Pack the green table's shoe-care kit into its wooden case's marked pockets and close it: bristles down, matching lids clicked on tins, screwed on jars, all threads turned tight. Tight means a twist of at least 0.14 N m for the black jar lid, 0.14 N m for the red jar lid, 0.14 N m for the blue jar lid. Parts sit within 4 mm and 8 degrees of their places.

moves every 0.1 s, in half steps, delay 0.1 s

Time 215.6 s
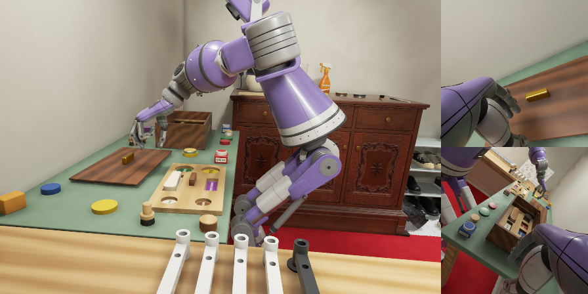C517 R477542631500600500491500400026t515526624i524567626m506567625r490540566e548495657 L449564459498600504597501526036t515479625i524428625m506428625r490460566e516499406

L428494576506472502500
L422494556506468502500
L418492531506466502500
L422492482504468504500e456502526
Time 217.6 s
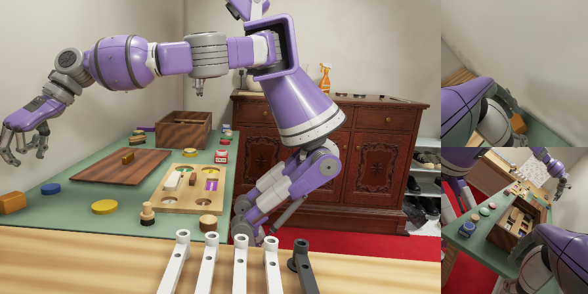C517 R477542631500600500491500400026t515526624i524567626m506567625r490540566e548495657 L397559398484598510550500586036t515479625i524428625m506428625r490460566e493503417

L477498438500488502500
L487498467
hold
L498498500498500502500
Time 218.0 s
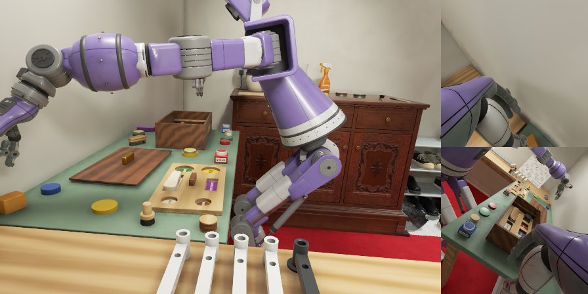C517 R477542631500600500491500400026t515526624i524567626m506567625r490540566e548495657 L392558385482598510543499590036t515479625i524428625m506428625r490460566e484504423

hold
hold
Lt500496500i500503500m500502500
Lt500494500i500505500m500505500
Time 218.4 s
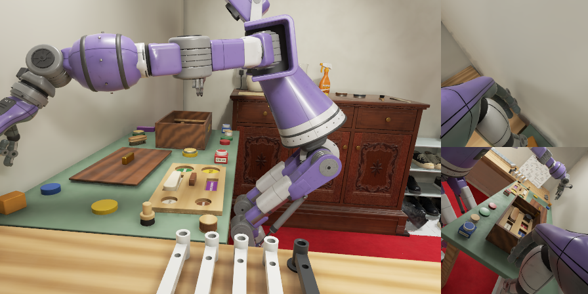C517 R477542631500600500491500400026t515526624i524567626m506567625r490540566e548495657 L392558385481598509543500590036t515479625i524428625m506428625r490460566e484504423

Li500505500
Lt500498500i500501500m500501500
Lt500494498i499503499m500502499r500500499
Lt500498500i500502500m500501500r501500500
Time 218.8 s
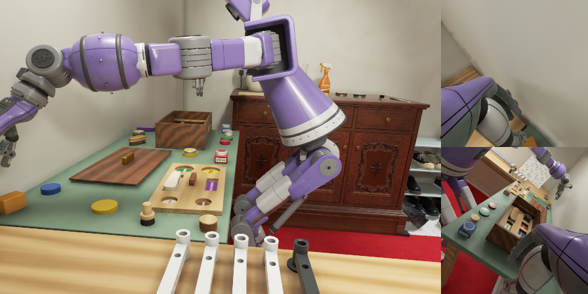C517 R477542631500600500491500400026t515526624i524567626m506567625r490540566e548495657 L392558385481598509543500590026t515474625i524433626m506432625r490460566e484504423

Lt500494498i500504499m500503499r500500499
Lt501491498i500505499m500504499r500500497
Lt500503501i500499501m500500501r500500501
Lt500512502i500497501r500500501
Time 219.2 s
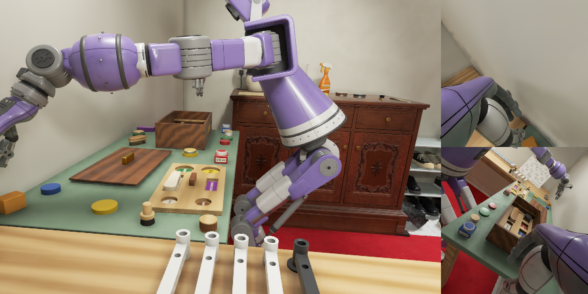C517 R477542631500600500491500400026t515526624i524567626m506567625r490540566e548495657 L392558385481598509543500590016t516467623i524437624m506435624r490460565e484504423

Lt502512502m500498501r500500502
Lt503515502
Lt502512501
Lt500511501
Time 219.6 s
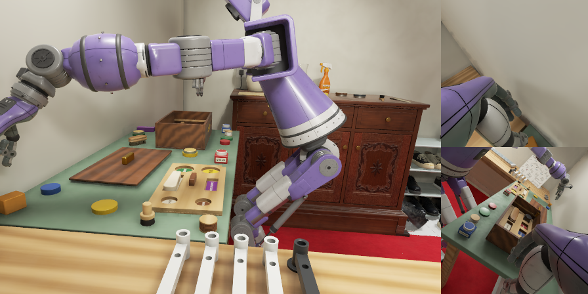C517 R477542631500600500491500400026t515526624i524567626m506567625r490540566e548495657 L392558385481598509543500590030t517479625i524434625m506434625r490460566e484504423

Lt499509500
Lt499507500
Lt499507500
Lt500506500
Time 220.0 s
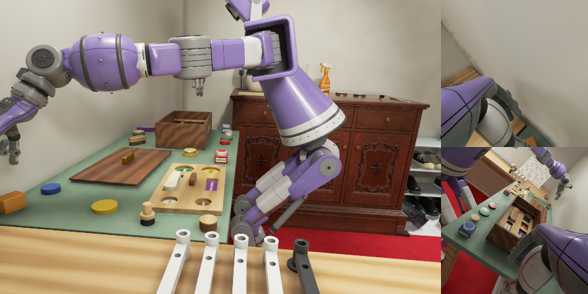C517 R477542631500600500491500400026t515526624i524567626m506567625r490540566e548495657 L392558385481598509543500590043t517492626i524434625m506434625r490460566e484504423

Lt500505500
Lt499506500
Lt499506499
Lt499508498
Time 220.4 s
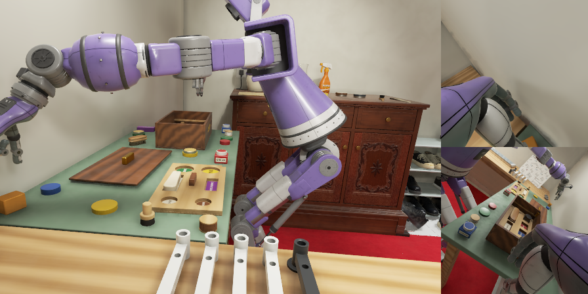C517 R477542631500600500491500400026t515526624i524567626m506567625r490540566e548495657 L392558385481598509543500590052t516501626i524434625m506434625r490460566e484504423

L500506500t499507498
L500528500500498500500t500503499
L500552502500494500500
L500564502
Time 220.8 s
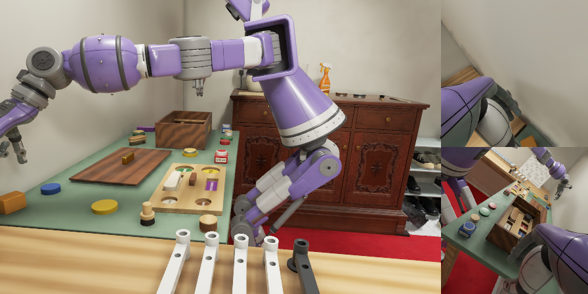C517 R477542631500600500491500400026t515526624i524567626m506567625r490540566e548495657 L392560385481598509543500590058t515507624i524434625m506434625r490460566e484505423

L498566502500496500500t500499501
L500558500
L500548502t500501500
L500528500t500503499
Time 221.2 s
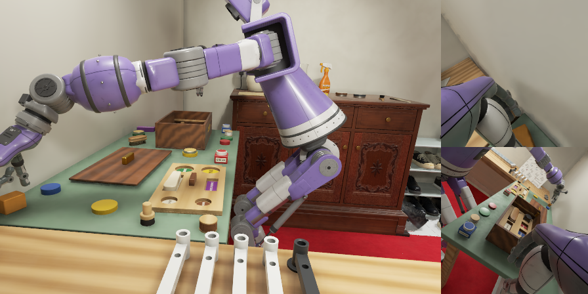C517 R477542631500600500491500400026t515526624i524567626m506567625r490540566e548495657 L392573385481598509540500592057t515507625i524434625m506434625r490460566e481511427

L500510500
hold
hold
Lt498501499i499502500m499502500
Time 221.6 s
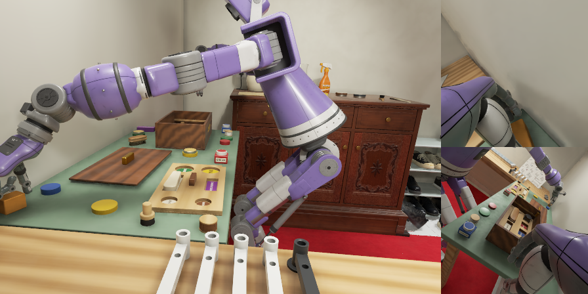C517 R477542631500600500491500400026t515526624i524567626m506567625r490540566e548495657 L392577385481598509540500592060t515509624i524434625m506434625r490460566e480512428

Lt497500499
Lt498498500
Lt500495501i499502500m499502500
Lt501494501m499502500
Lm499502500
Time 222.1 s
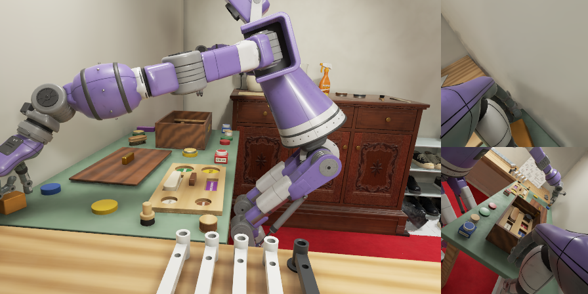C517 R477542631500600500491500400026t515526624i524567626m506567625r490540566e548495657 L392577385481598509540500592055t513506624i522437626m505436625r490460566e480512428

Lt500496501i500502500m499502500
Lt500495500m499503499
hold
Lt501497500i500502500m500503499
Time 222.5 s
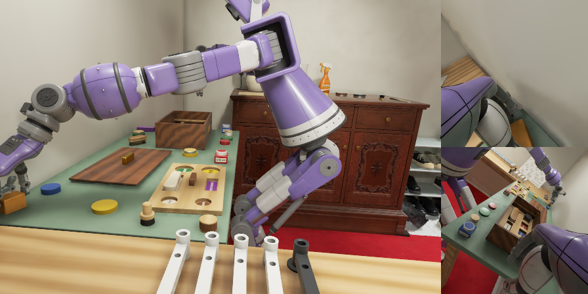C517 R477542631500600500491500400026t515526624i524567626m506567625r490540566e548495657 L392577385481598508540500592047t514501625i522438626m504439625r490460566e480512428

Lt501495500
Lt501495500i499502500m501502500
L500496500t501494500i499503499
L500468502t500493500
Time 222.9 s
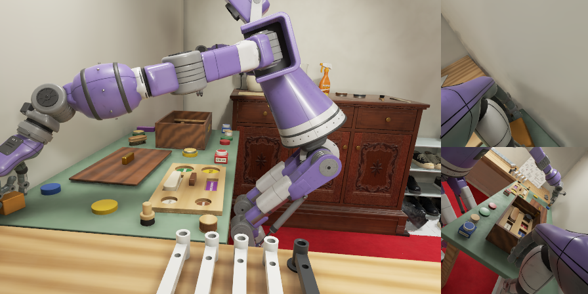C517 R477542631500600500491500400026t515526624i524567626m506567625r490540566e548495657 L392577385481598508540500592042t515497624i522440626m504441625r490460566e480512428

L503438508t500495501i500504499m500503500
L515424533500506500500t499497500
L525428560502512500500t499497501m500503499e560456447
L535448584502516500500
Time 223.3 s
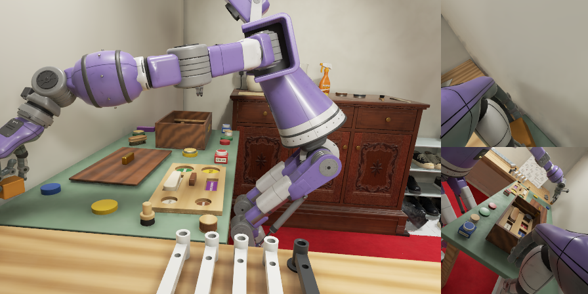C517 R477542631500600500491500400026t515526624i524567626m506567625r490540566e548495657 L393567388481598508541500591040t515496625i522441625m504441626r490460566e486507422

L542472599502518500500
L542488605504518500500
L543490607504518500500
L545492607504520498500
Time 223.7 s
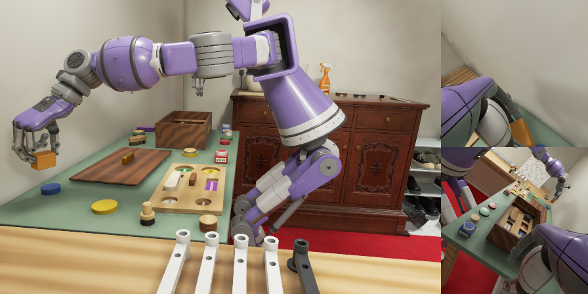C517 R477542631500600500491500400026t515526624i524567626m506567625r490540566e548495657 L401559407481598511552500586040t514497625i522442625m504442625r490460566e498502414

L545490609504520498500
L543490609504520498500
L543490609504520500500e510490495
L542492605504520500500
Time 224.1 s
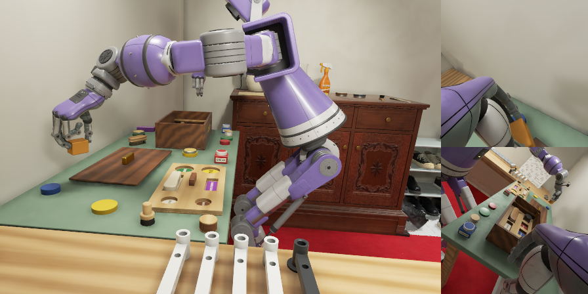C517 R477542631500600500491500400026t515526624i524567626m506567625r490540566e548495657 L410556430483597515563499578040t514497625i522442625m504442625r490460566e503501411

L543490607504520500500
L542490605504518498500
L543490609504520498500
L543490609502520498500
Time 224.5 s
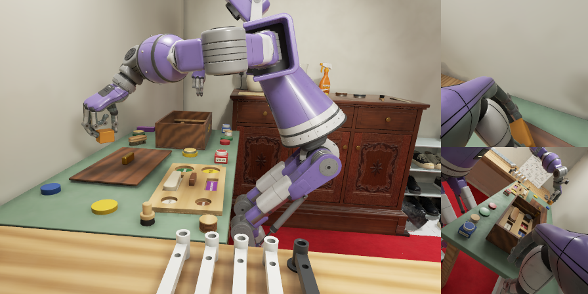C517 R477542631500600500491500400026t515526624i524567626m506567625r490540566e548495657 L419554451485597519573498569040t514497625i522442625m504442625r490460566e503500411

L543490609502520500500
L542490605504518500500e462504521
L543490607504520500500e454500526
L540488605502520498500
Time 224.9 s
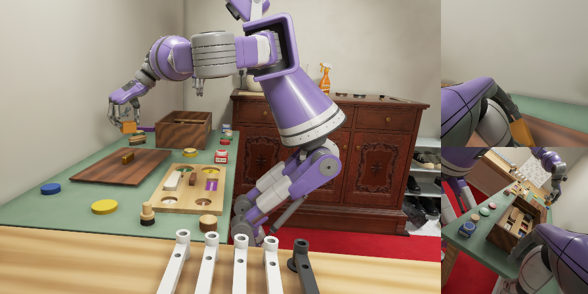C517 R477542631500600500491500400026t515526624i524567626m506567625r490540566e548495657 L429552474488597523581497558040t514497625i522442625m504442625r490460566e497502414

L543488607502520498500
L542488605502518498500
L543490607502518498500
L543490607504518498500e431508568
